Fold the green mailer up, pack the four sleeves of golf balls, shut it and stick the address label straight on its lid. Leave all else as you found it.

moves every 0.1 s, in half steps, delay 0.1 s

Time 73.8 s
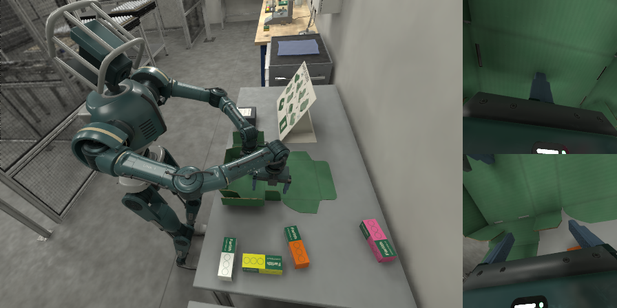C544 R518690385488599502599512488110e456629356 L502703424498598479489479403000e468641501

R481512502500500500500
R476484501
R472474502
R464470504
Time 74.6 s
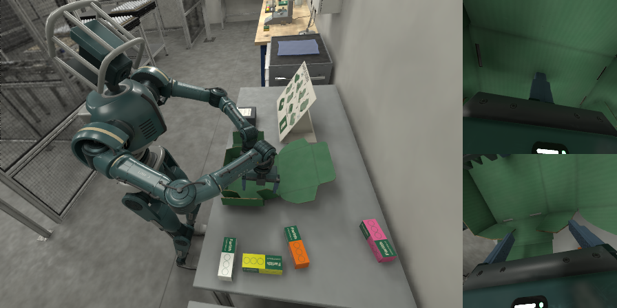C544 R506683387491600501599509488110e450630342 L502703424498598479489479403000e468641501

R453506505
R455512504
R458518505
R460524504501500502500e482508477
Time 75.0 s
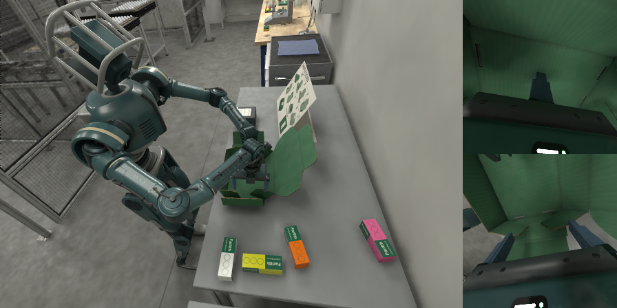C544 R498682388491600501599509488110e446632337 L502703424498598479489479403000e467641501

R464528504498500496500
R474532501498500492500
R485532501497500490482
R496530500500500496500
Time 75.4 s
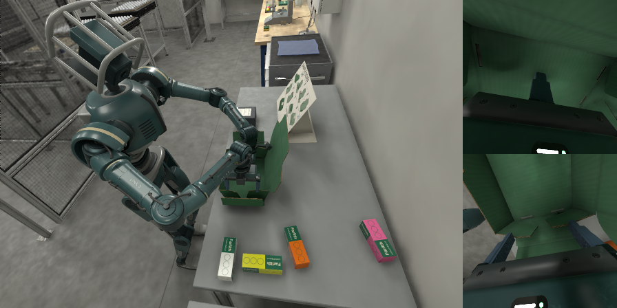C544 R492685389500600500599500488109e442633332 L502703424499598479489479403000e468641501

R498532501501500502470
R499532503
R501530502499500503471
R503528501
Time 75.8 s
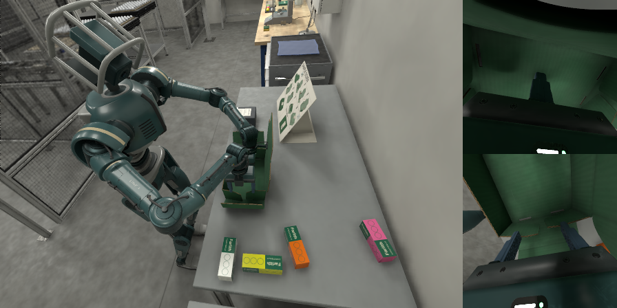C544 R492687389501600500599499488072e442634332 L502703424498598479489479403000e468641501

R504526500501500502474
R507524501
R515526499
hold
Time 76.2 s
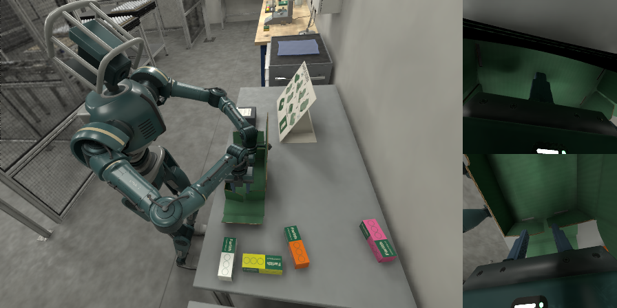C544 R490688389498600500599502489044e442634333 L502703424499598479489479403000e467641501

hold
hold
R516526497499502494489
hold
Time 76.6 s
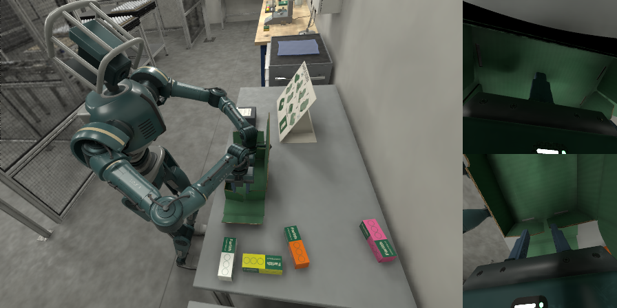C544 R491688389498600500599501488036e443634333 L502703424500598479489479403000e467641501

hold
hold
hold
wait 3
L494480512
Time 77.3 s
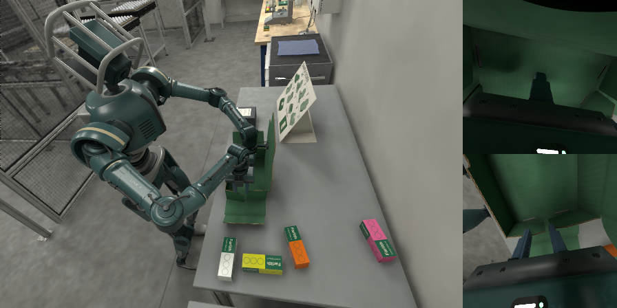C544 R491688389498600500599502488035e443634333 L502703424499598479489479403000e468641501

L493426521502500504530e509462533
L500382527e513444540
R505526497500500496500 L500374533e510442539
L505388551497498504500e503448552
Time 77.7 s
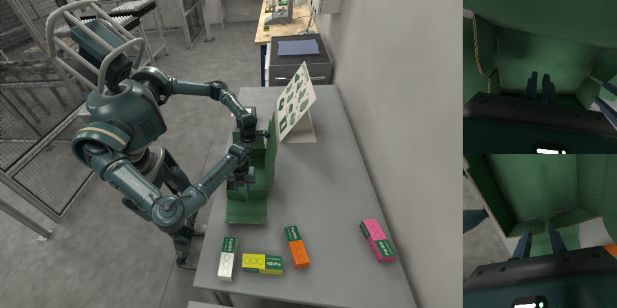C544 R492688389499600500599501488034e443634333 L501680431499598479489479403026e469632508

L510406571495498504500
L510426595493498503500
L511444610490496503500
L513470618484496503500
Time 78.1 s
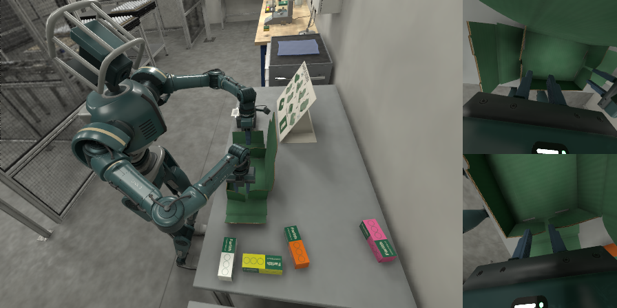C544 R492688389499600500599501488034e443634333 L503665452498596472491472404030e465626526

L511494619480500505500
L512508621478500506500
L512516616476500505500e430506580
L511544597471500505500e432510566
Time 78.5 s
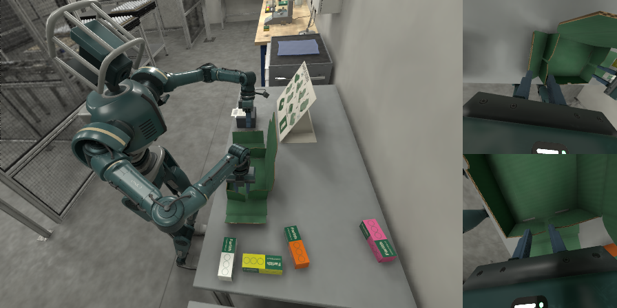C544 R492688389499600500599501488034e443634333 L505665475497591459492458409030e451627546

L508574572469500504506e442524546
L506598535475500503500
L502604499486500502528
L498574459
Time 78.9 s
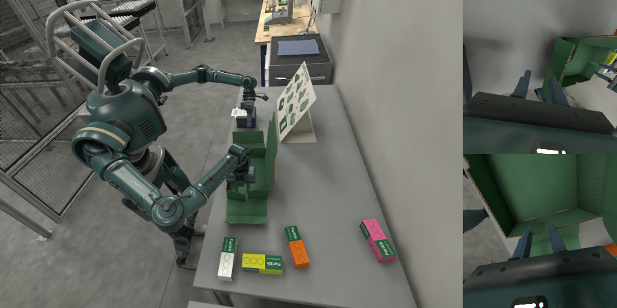C544 R492688389499600500599501488034e443634333 L506684484495582443493443418045e443634551

L496534433
L497496419
L497478417
L497480415
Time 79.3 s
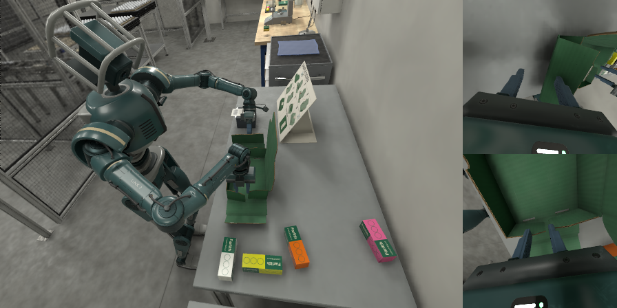C544 R492688389499600500599501488034e443634333 L504685468495582443493443418062e448637545

L496490413
L498504412500502500500e533506457
L497514417504500498497
L501518446518498491500
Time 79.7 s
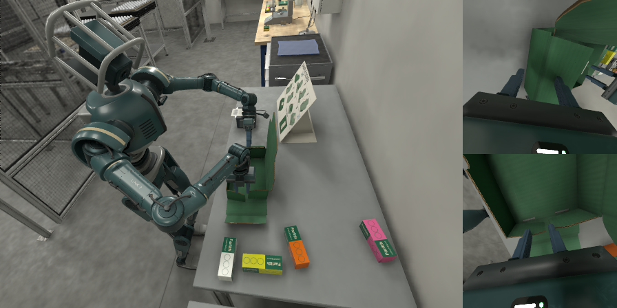C544 R492688389499600500599501488034e443634333 L502685449496583445493445417059e455639536

L502518477531496485500
L505514491539494484500
L505514496540492483496
L505518497535494481500
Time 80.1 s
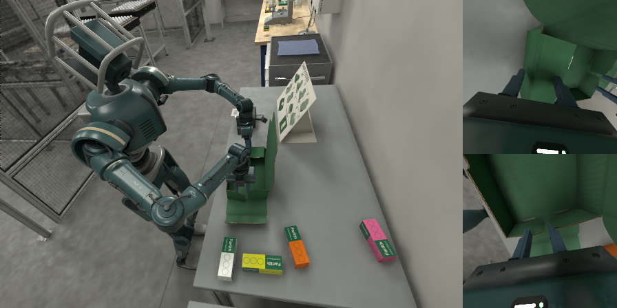C544 R492688389499600500599501488034e443634333 L502687446507594466492467406055e460636529

L504520500531496481497
L504520500528496480500
R505524497501500497510 L504520500525496479496
R505520497 L505522502520498477500
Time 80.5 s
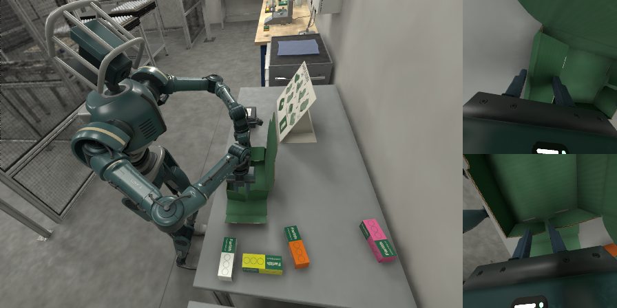C544 R492688389499600500599501489034e443634333 L502690446522596486491488401048e464635524

R505514497499502498522 L506524504515500475495e505500491
R504510498499502498500 L504522505512500474500
R504510500 L503528507512498474490
R503510501 L504536509507498472490
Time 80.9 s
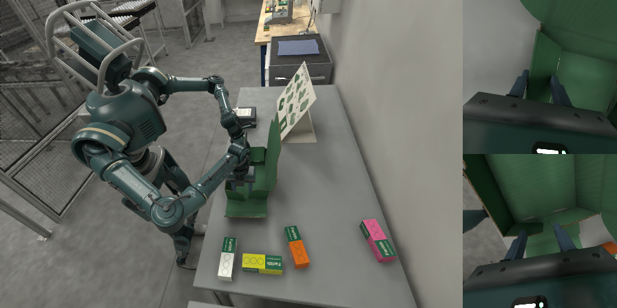C544 R492687389500600500599500488055e443634333 L503692446542591494491498400043e464635522

L501542511503500470490
L500548513502500472500
R503510501 L500550513504500480490
L500550518505500493500
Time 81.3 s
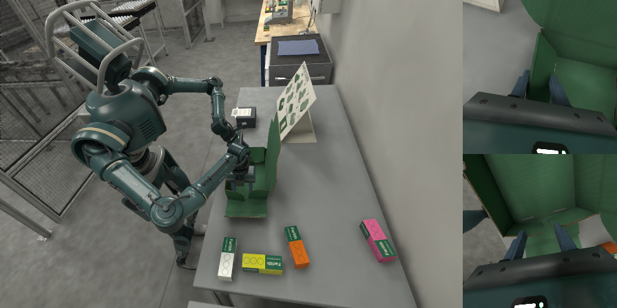C544 R492687389501600500599499488056e443634333 L503693447562578492491497400040e461639525

L501548520
L501548524509498509490
L501546526
L501544526
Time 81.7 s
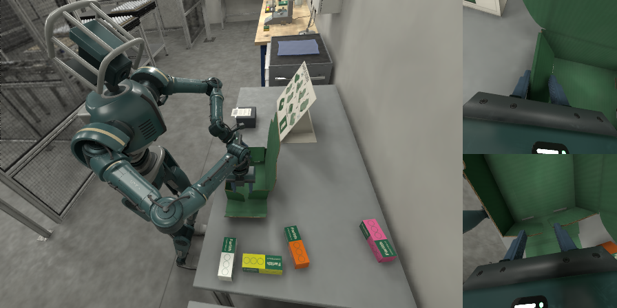C544 R492687389500600500599500488056e442634333 L503694447564576490490496401036e460640526

L501542524511498508490
L501540524
L501538524509496509490
L500538522509496509490
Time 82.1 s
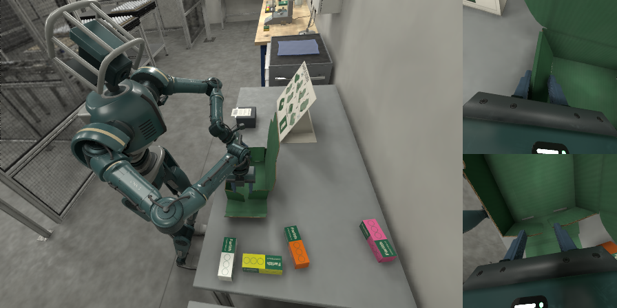C544 R492687389500600500599500488056e443634333 L503694448564576491490496401033e460640527

L500536522509498509490
L502534521509498509490
L501532520509498509490
L501530520508498507490
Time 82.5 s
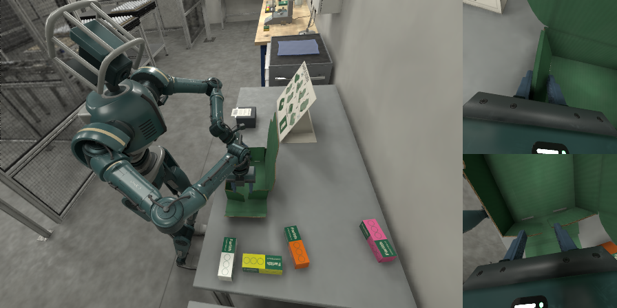C544 R492687389500600500599500488056e443634333 L503695448563577491490497401028e460640527

L500530518508498507490
L500528518508498507490
L501526515507498505490
L503502501500500500490
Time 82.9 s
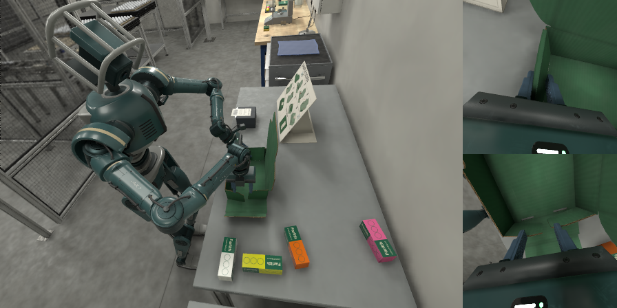C544 R492687389500600500599500488056e443634333 L503696449563577492491497400024e460640527

L502500499500500500490
L502500499501500502490
L502502499503500501490
hold
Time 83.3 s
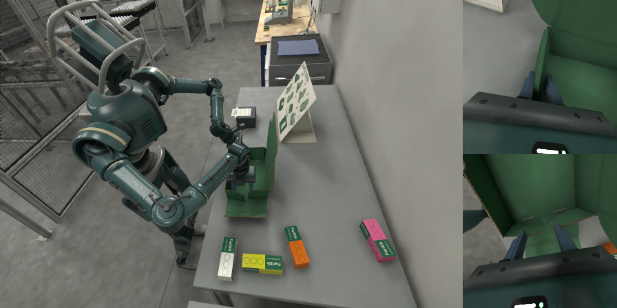C544 R492687389500600500599500488056e443634333 L503696449563577492491496400021e460641527

L500500500500500500490
L499500498500500500490
L499502498500500500491
L500502496500500500491
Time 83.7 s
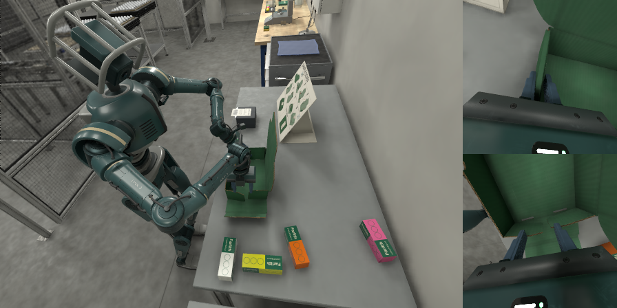C544 R493687389500600500599500488056e443634333 L503696449564577492491496400013e460641527

L500500496500500500519
hold
hold
hold
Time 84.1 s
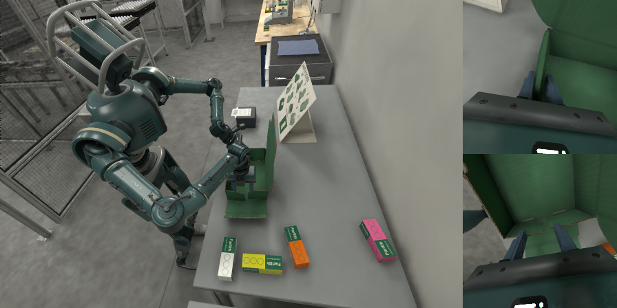C544 R493687389500600500599500488056e442634333 L503695448564577491491496400032e460641527

hold
hold
hold
hold
L502510504503500507500
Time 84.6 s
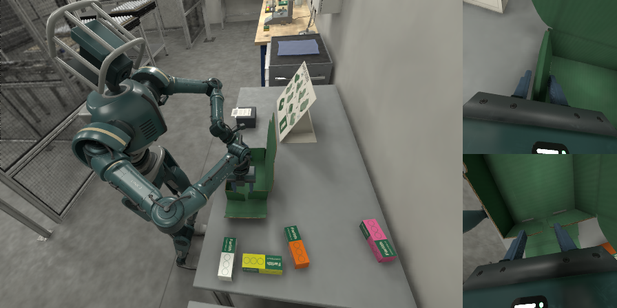C544 R493687389500600500599500488056e442634333 L503695449564577491491496400034e460641527

L500526504510500522500
L499534503511500532500
L498530496507500537500
L498518496504500531466
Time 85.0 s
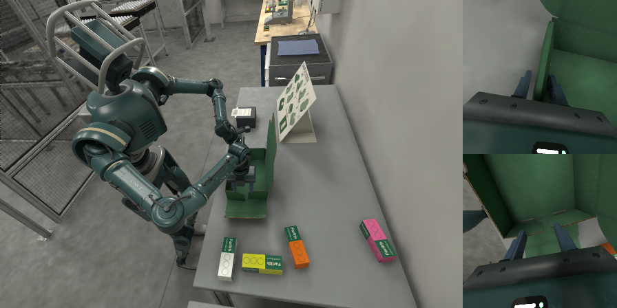C544 R493687389500600500599500488056e443634333 L503701448544590496491500400034e462640524

L500508500502500517500
L502502508
L502500514
L502500513
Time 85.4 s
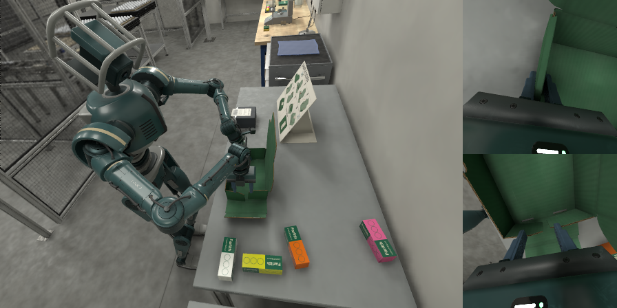C544 R493687389500600500599500488056e442634333 L503702449540592495491499400012e462639524

hold
hold
hold
hold
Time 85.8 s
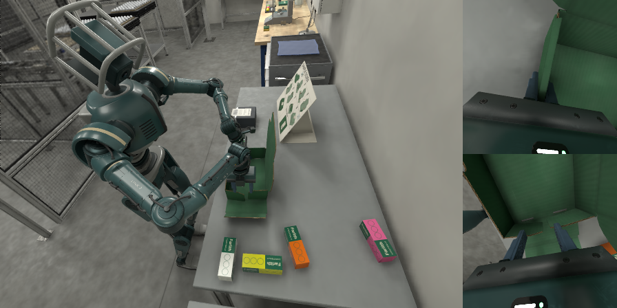C544 R493687389500600500599500488056e443634333 L503702450540592495491499400009e462639524

hold
hold
L504506503502500490508e501498502
L505510502501500479500
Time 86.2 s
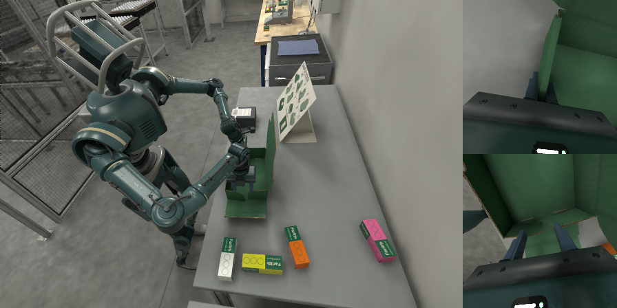C544 R493687389500600500599500488056e443634333 L503702450541591495491498400010e462639525

L507512501500500473500
L505518502500500473508
L501524502501502470500
L499530503501502470500
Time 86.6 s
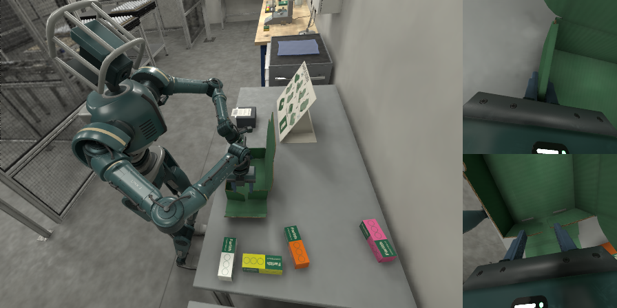C544 R493687389500600500599500488056e443634333 L505701450553584494492499400010e461640525

L495534503
hold
hold
hold
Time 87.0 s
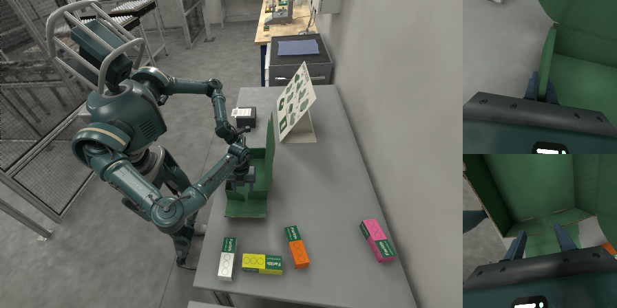C544 R493687389500600500599500488056e443634333 L505700450557582494492499400010e460641525

L490538503501502488500
hold
hold
L488542503
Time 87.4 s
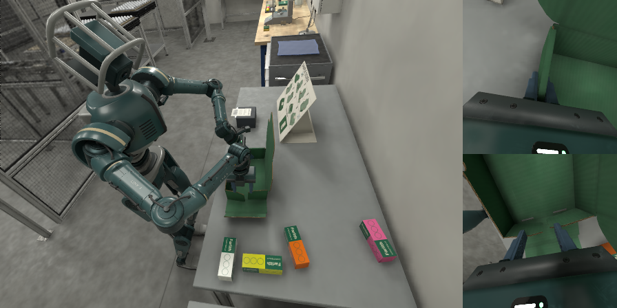C544 R492687389500600500599500488056e443634333 L505700450557582494492498400010e460641526

L488544503
L488546503
L488548503
hold
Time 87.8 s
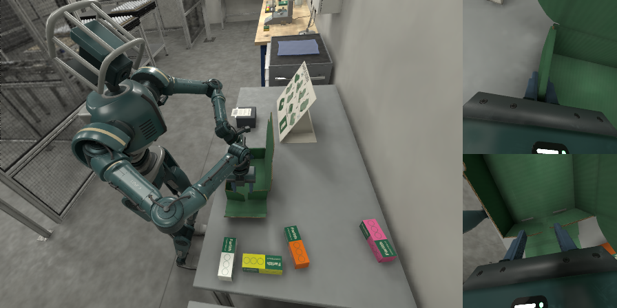C544 R492687389500600500599500488056e443634333 L505701450557582494492498400010e460641526

hold
hold
hold
hold
hold
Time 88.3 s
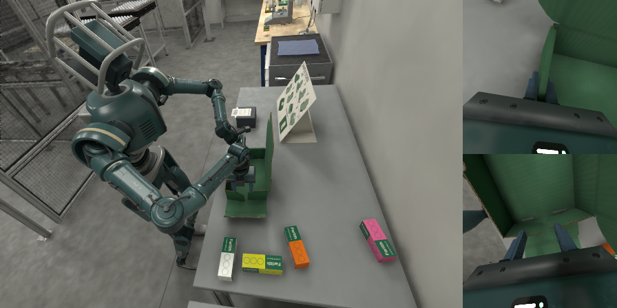C544 R492687389500600500599500488056e443634333 L505701450557582494492498400010e460641526

hold
hold
hold
hold
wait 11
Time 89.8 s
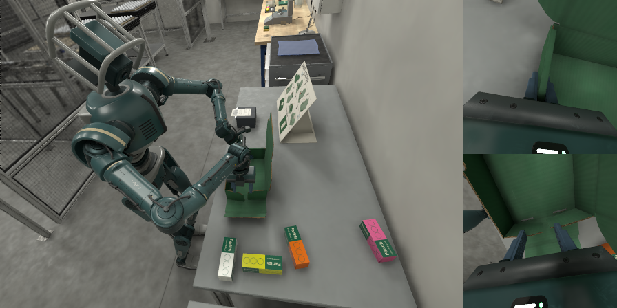C544 R492687389500600500599500488056e443634333 L505701450557582494492498400010e460641526

hold
hold
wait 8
L491546504503502488490
L493542503
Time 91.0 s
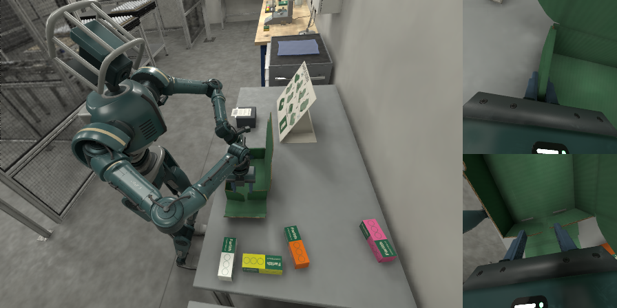C544 R492687389500600500599500488056e443634333 L505701450557582494492498400010e460641526

R503498501500500500460 L493538503502502490500
R502460499500504500460 L495534503
R502416495503512501460 L496530502501500493500
R498406487507528501467 L496524502
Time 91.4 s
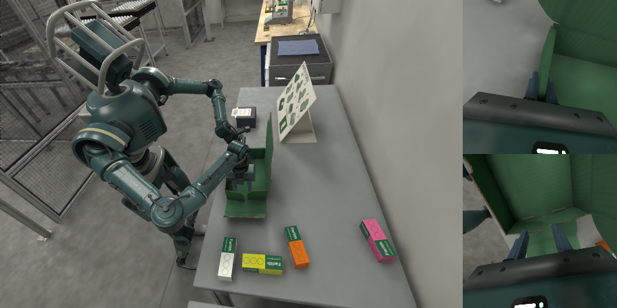C544 R492678389500600501599500484038e443631332 L505701450557582494492498400009e460641526

R498426481510544502500 L498520501502500495500
R499450474510552502500 L500516500500500496500
R500468467509554505500 L501510502500500496500
R501484462510554506500 L503506501501500497500
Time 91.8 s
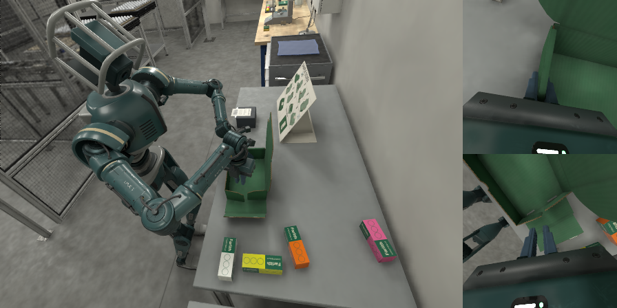C544 R491666383500600508587504451014e439627326 L505701450556582494492498400009e460641526

R503494461508554507500 L504502500501500497500
R503498461508554507500e474494475
R501500462508554507500
R502500459508554507500 L502502499
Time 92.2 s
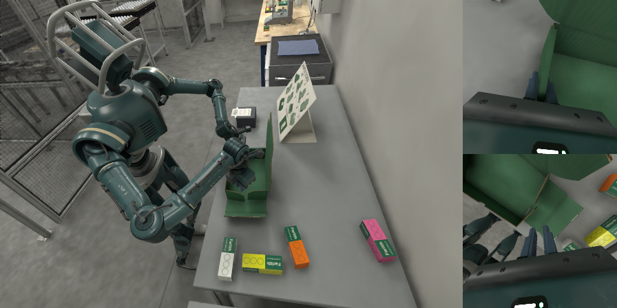C544 R492664375500599515560512421014e434626321 L505701450556583494492498400009e460641526

R502500459508552507500
R506502453508552507500
R509510445511552508500
R512522434511552510500
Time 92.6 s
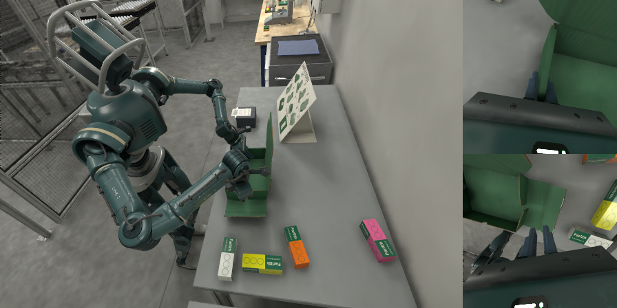C544 R493665364501598522525521405014e428627317 L505700450556583494492498400009e460641526

R516536423510550511500
R514558429504540509500
R511580444498528505500
R505600464493514503500
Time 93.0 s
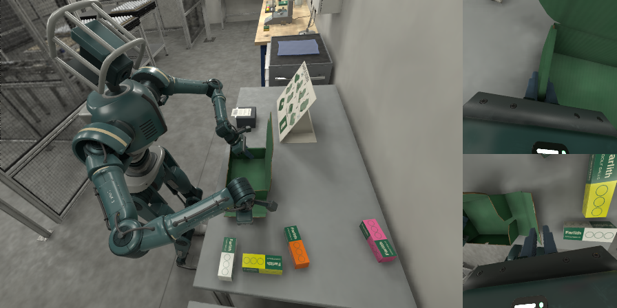C544 R496679349502597524492524403014e423630314 L505700450556583494492498400009e460641526

R502608481492504502506e496526506
R499596503497500499500
R502570521506500499523
R504526545521500498500
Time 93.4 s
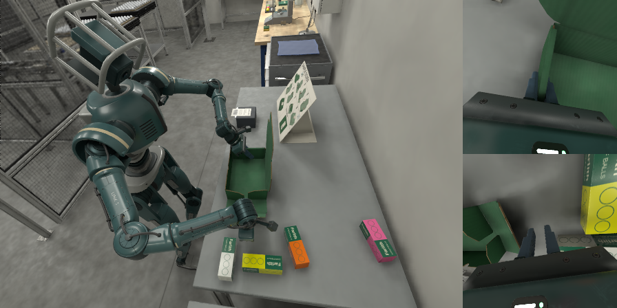C544 R496696350502597524492524403029e423636316 L505700450556583494492498400009e460641526

R506484564538500495534
R504460569548500494500
R504452569549500496500
R507454570532500498500
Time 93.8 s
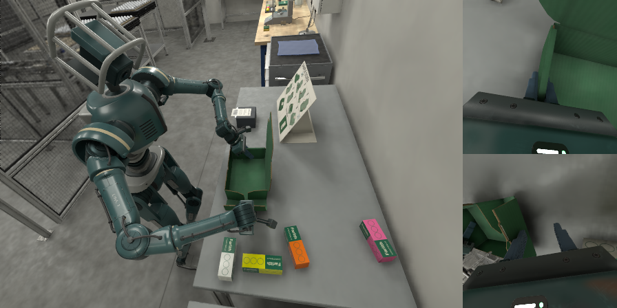C544 R497690363504585553493553416062e421639317 L505700450556583494492498400009e460641526

R508462576
R508474581
R508488585
R508504585e531508527
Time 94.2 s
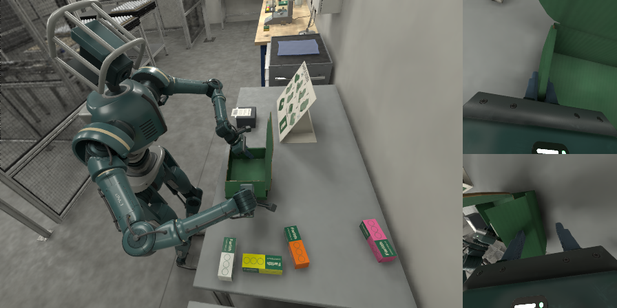C544 R499684383505582557493557418062e426641320 L505700450556583494492498400009e460641526

R507512579497500499497e531506527
R505516551482502495500
R501516524467504492500
R500514509460506491500
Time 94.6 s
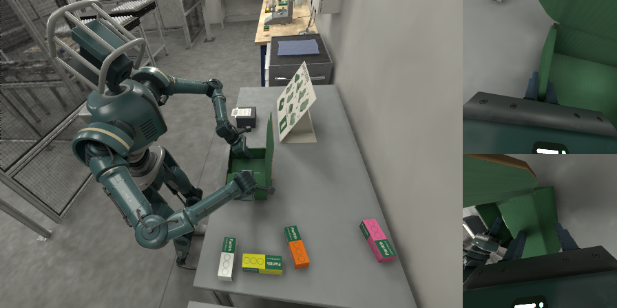C544 R500687392509590543493544410059e432640325 L505701450556583494492498400009e460641526

R500516504458506491496
R500518504462506490500
R500518500466504485497
R500518500470504484500
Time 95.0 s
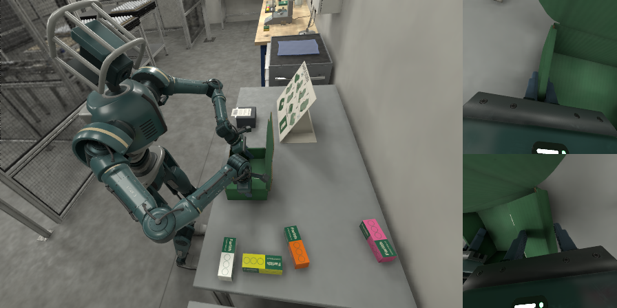C544 R499690393520597517492519402052e437638328 L505701450556583494492498400009e460641526

R501518497472504484495
R501520497478502482500
R500522496481500478496
R498522496483500475500
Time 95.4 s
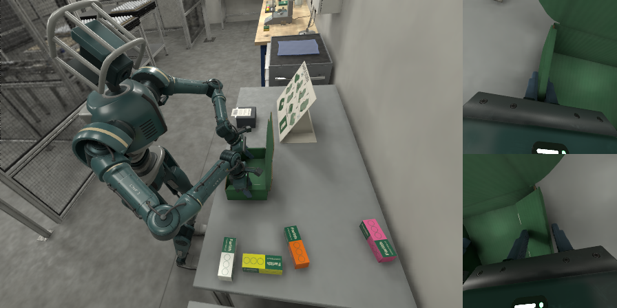C544 R500693393532595503492506400044e438639330 L505701450556583494492498400009e460641526

R499522494485502474492
R499524494491502471500
R501524493495500467496
R499520494497500470500e478516486
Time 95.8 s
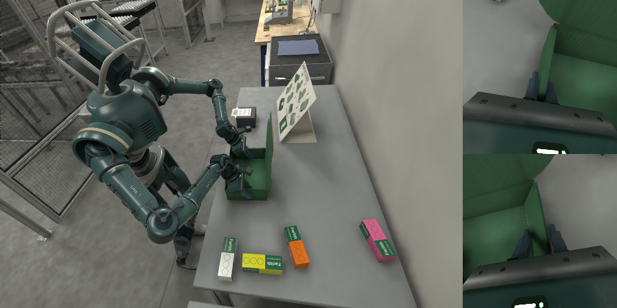C544 R500697392555584496492501400033e434644329 L505701450555583494492498400009e460641526

R497518490498500477467e481512489
R498514487498500487500
R499510485498500496500
R500512487
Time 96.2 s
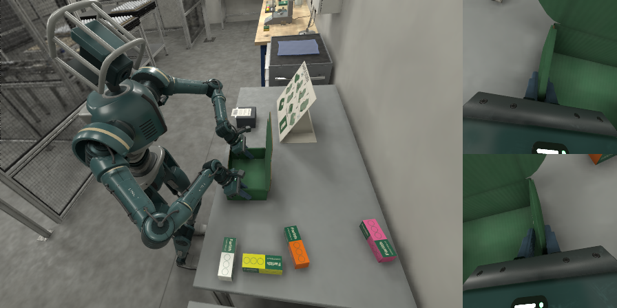C544 R499698390561579495492500400014e431644327 L505700450556583494492498400009e460641526

R499510489
hold
hold
R499508494
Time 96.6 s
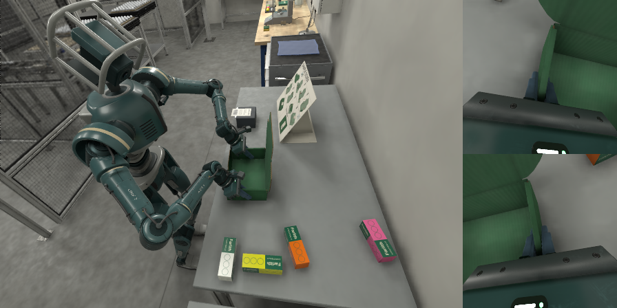C544 R499698389561579495492500400009e431644326 L505701450555583494492498400009e460641525

hold
hold
hold
hold
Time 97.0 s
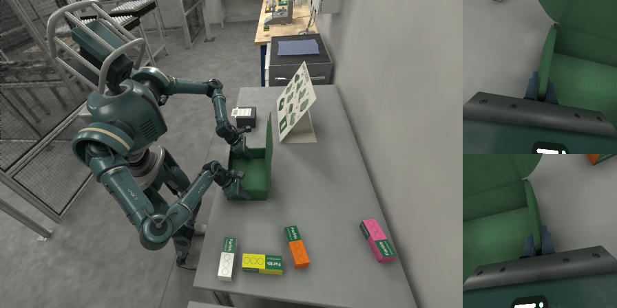C544 R499698389561579495492500400009e431644326 L505701450556583494492498400009e460641525

hold
R501516493500500500508
R501526493
R503534492
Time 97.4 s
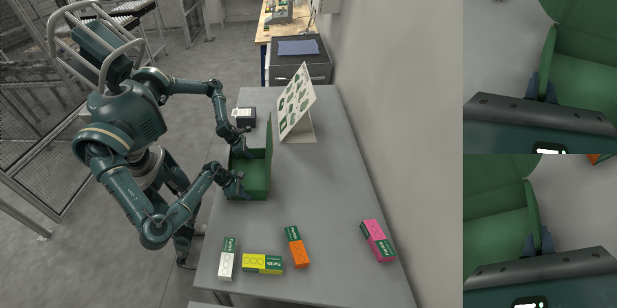C544 R499699389562579495492500400009e431645326 L505701450555583494492498400009e460641525

R503540492
R505546491
R506550490
R506548490498502496508
